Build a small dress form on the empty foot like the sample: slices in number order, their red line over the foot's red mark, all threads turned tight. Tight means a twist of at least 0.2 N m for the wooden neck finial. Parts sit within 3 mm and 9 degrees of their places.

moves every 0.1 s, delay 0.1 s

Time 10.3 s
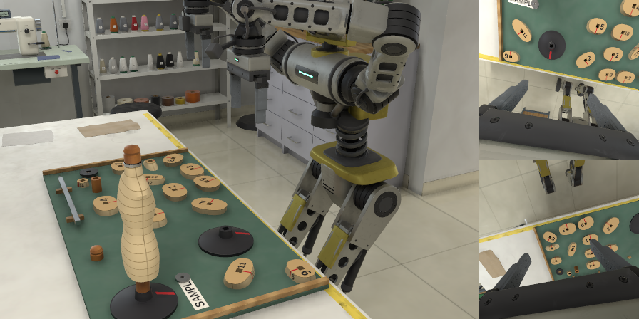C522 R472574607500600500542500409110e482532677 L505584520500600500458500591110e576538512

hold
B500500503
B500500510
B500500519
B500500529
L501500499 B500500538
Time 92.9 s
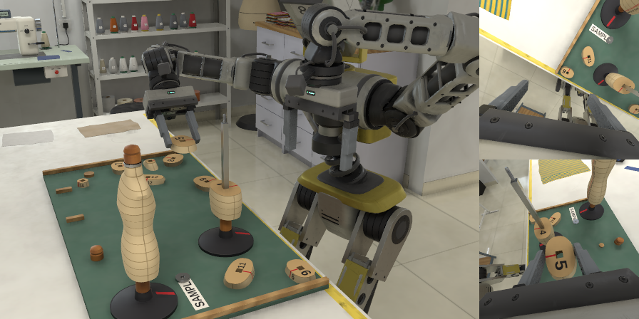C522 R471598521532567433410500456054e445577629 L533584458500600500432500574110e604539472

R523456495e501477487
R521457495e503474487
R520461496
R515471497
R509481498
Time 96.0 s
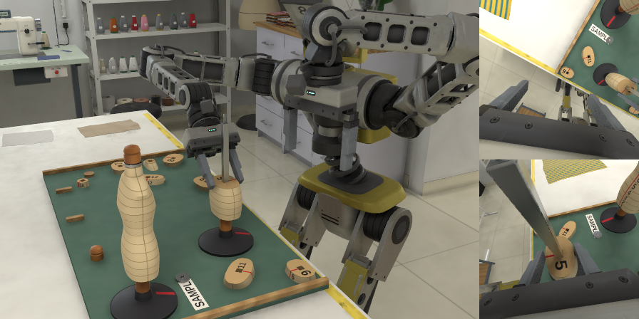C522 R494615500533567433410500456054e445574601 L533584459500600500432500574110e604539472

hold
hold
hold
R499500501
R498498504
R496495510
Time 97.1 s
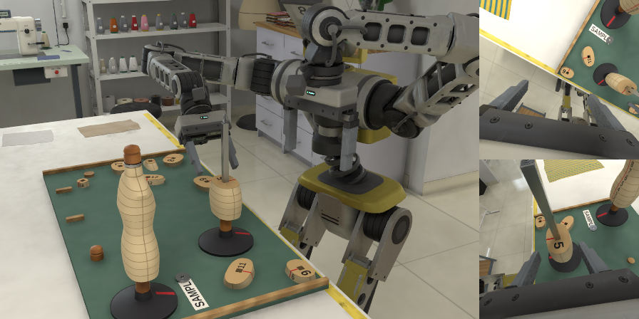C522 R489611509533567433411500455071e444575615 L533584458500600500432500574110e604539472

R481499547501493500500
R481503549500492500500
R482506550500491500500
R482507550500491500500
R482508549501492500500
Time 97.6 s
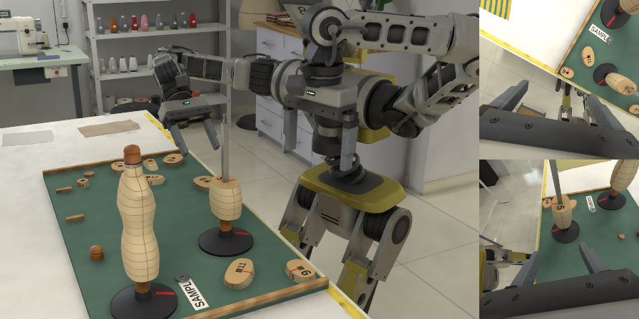C522 R478610537541567438417499444071e450582643 L533584459500600500432500574110e604539472

R483509547501492500500
R484508544500492499500
R487506534500494500500
R491504521501496500500
R496502510
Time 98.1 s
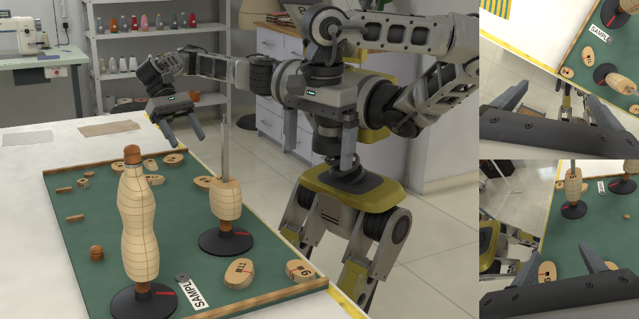C522 R469614561549566444425499434071e461584661 L533584459500600500432500574110e604539472

hold
hold
hold
hold
L499499499499500501500
L496498498497501503500
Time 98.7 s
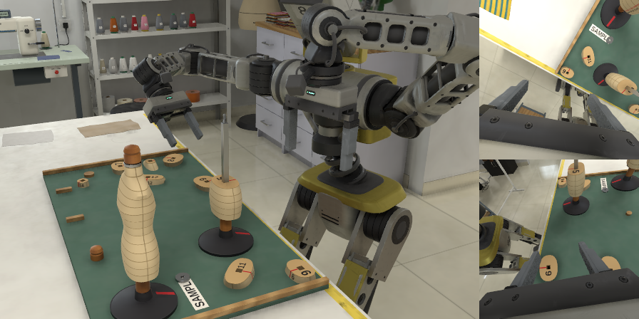C522 R468614564550567445426500432071e462584662 L533584458500600500432500574110e604539472

L493496496495502505500
L490493494493503506500
L487490493491505508500
L485487492489506510500
L482483491487506512500
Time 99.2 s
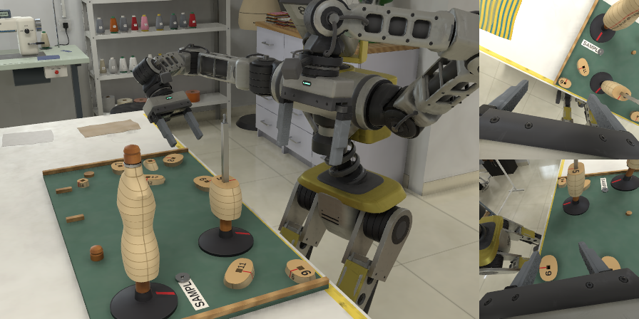C522 R468614563550567445426500432071e462584662 L528580455488598487437502578110e605538473

L480478490485507513500
L478473490483508515500
L477468491480509517500
L478465491479509518500
L482463491479508518500
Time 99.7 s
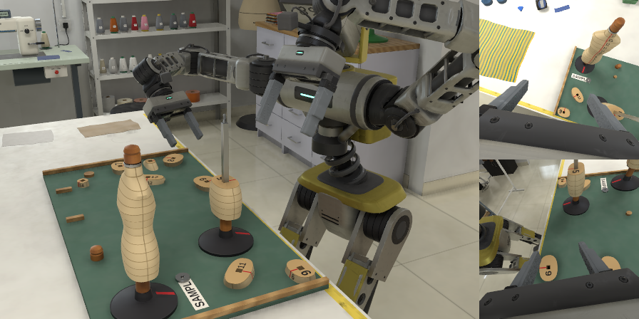C522 R468614563550567445426500432071e462584662 L517565450459582461447513584110e609537476

L488464490480506518500
L493468489482504518500
L499474487485502518500
L503479487487501518500
L506484489489500518500
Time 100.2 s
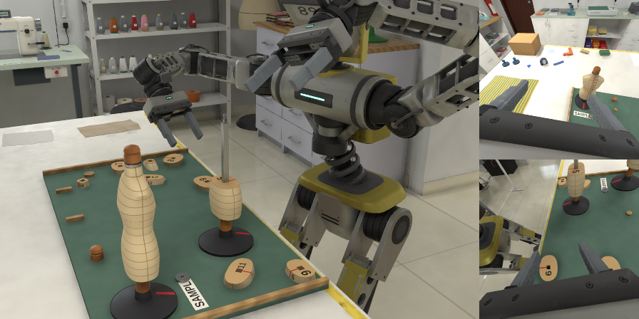C522 R468614564550567445426500432071e462584662 L513548444433547442447525581110e618540476

L507487493491501519500
L508489498491504519500e522526495
L507489505491506519500e522527496
L507489512492508519500e520529497
L506490518492511518500e519530498
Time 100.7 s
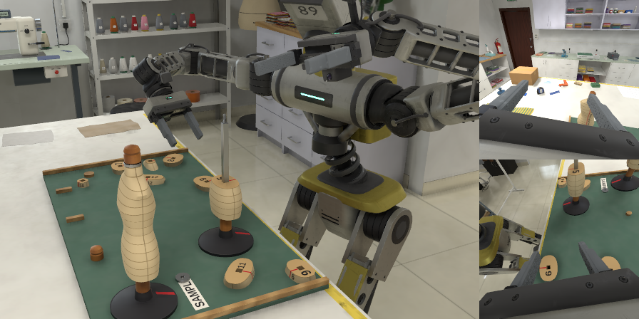C522 R468614563550567445426500432071e462584662 L516541443419509442445520581110e630553474

L507489521491513518500e518531499
L508490519491514517500e516531500
L508492513492514514500e514529501
L507496508494514510500e509525501
L504501507494513507500e506522500
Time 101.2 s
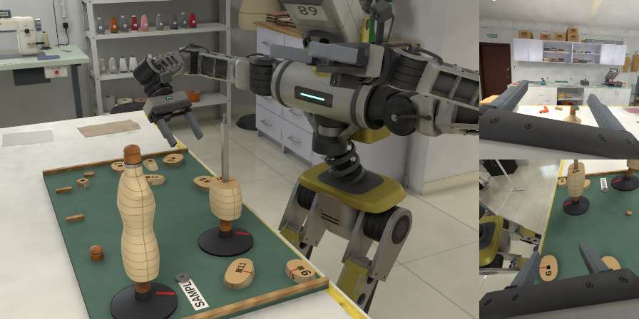C522 R468614564550567445426500432071e462584662 L520536453409476466461519590110e639570473

L501507510494514505500e503521499
L498514515494516502500e501523497
L495520519494517499500
Re500500500 L492526523494517497500e494521495
L490532527494518494500e492521493
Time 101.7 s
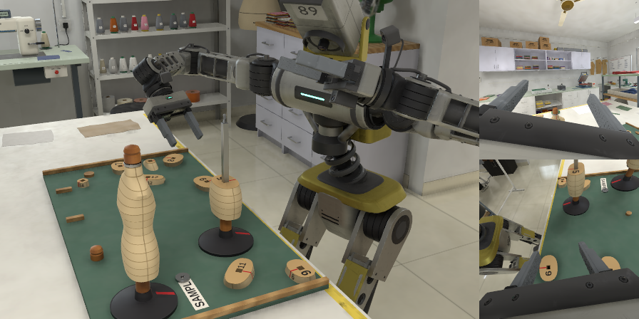C522 R468614563550567445426500432071e462584662 L520542459405469493484526595110e640582473

L488536530493519492500e489518492
L488542531493519489500e487515492
L488545533492519487500
L489549533492518484500
L491551532491518483500
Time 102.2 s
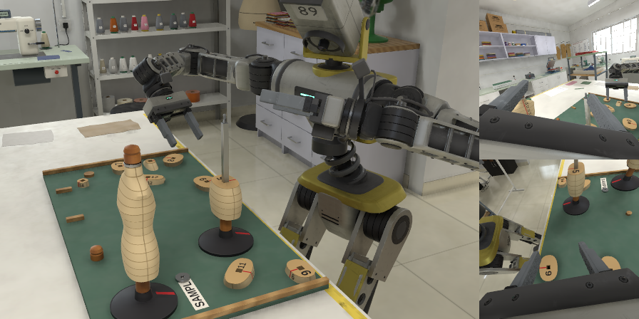C522 R468614564550567445426500432071e462585662 L513565478406490533528538588110e633592468

L494553530490517481500e483506491
L497555527489515480500e481499491
L500555523488514479500e481499491
L503554518487512478500e480499491
L506552512486510478500e480496492
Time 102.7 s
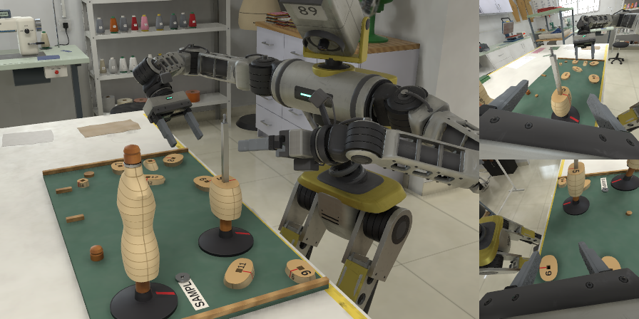C522 R468614564550567445426500432071e462584662 L510595492424532557565535567110e623595463

L509550507485509478500e481496493
L511547501484507479500e481494494
L512543495484505480500e484490494
L513538490484504480500e484489494
L514533486483503481500e484489495
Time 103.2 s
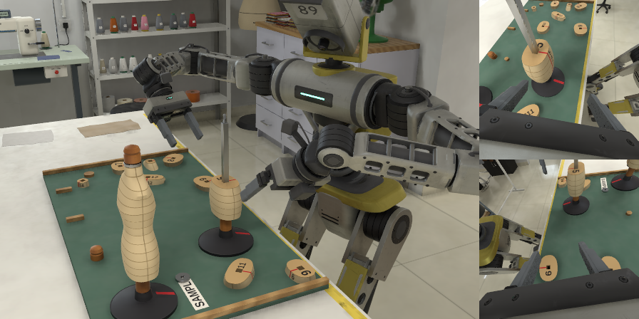C522 R468615564550567445426500432071e462584662 L516621493453573550585520549110e613592459

L515529483483502483500e484490497
L514524481484501484500e486491497
L514519480485499486500e489489497
L513515479485499487500e490490498
L512510480486499489500e490492499
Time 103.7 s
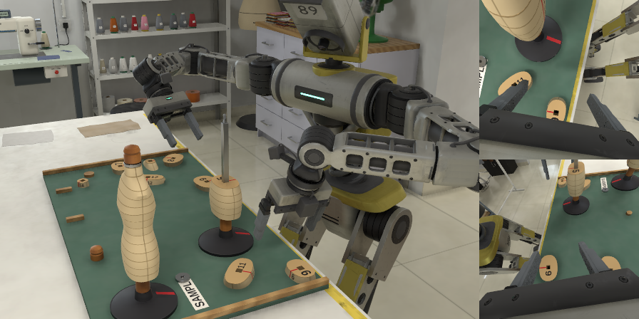C522 R468615564550567445426500432071e462584662 L524635483481595526590507544110e606586457

L510508481487499491500e493492499
L510506483489498492500e492492500
L508504485491498493500e493491500
L506502488493499494500
L505501491494499496500
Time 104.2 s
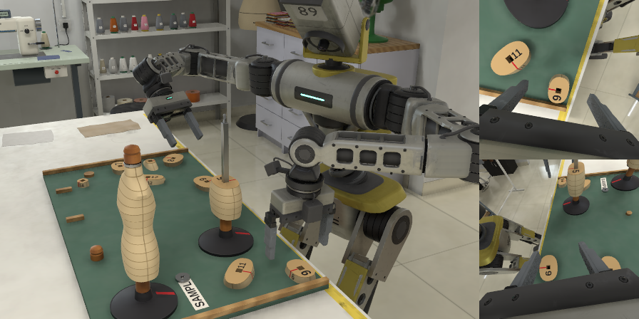C522 R468614564550567445426500432071e462585662 L529638474497600505589501545110e602581456

L503501494496499498500
L502500497498500499500
hold
hold
L500502500500500500492
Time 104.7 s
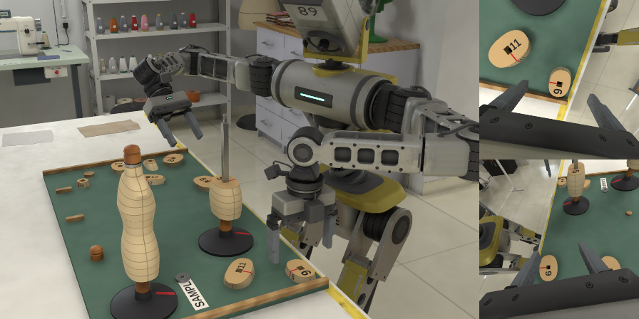C522 R468614563550567445426500432071e462585662 L530638472500600500589500546110e601580456

L500504500500500500476
L500506501
L500508501500500500485
L500509501500499500500
L500510500500499500495
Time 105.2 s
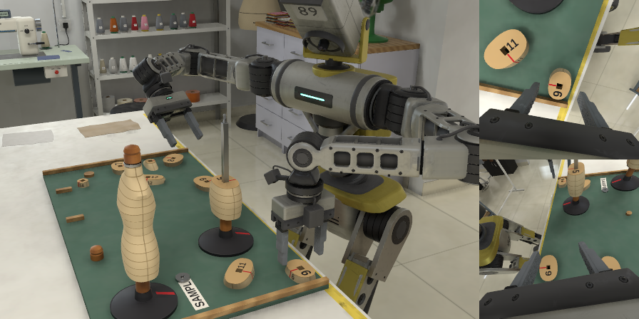C522 R468614564550567445426500432071e462585662 L530641472500600500589500546071e601581456

L500513500
L501516500
L501515500
L500511500
L500506500
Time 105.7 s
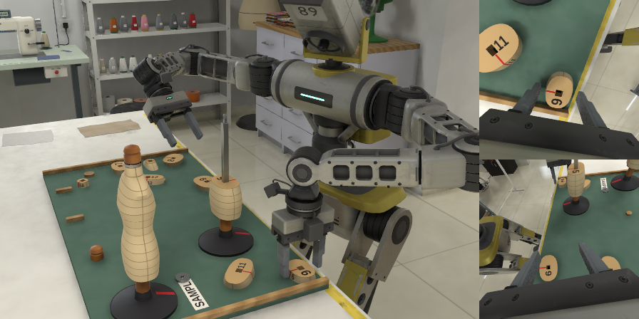C522 R468614563550567445426500432071e462585662 L531648472500600500588500547066e601584456

L500502500
hold
L500500500500500500460
L500500500500500500460
L500500500500500500460
